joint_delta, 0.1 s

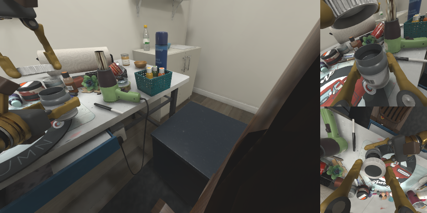R joints 111 14 63 78 115 73 -134, 528 -63 179, 0 1 -100, -17 99 1, 57. L joints 88 14 47 97 -37 48 138, 532 -67 72, 69 -70 -21, -71 -70 0, 61. Torso joints 332. Camera 146 -66 253, 53 -61 -59, -75 -67 1

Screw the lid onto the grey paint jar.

R491494500488500508475491 L502502500499497494503491
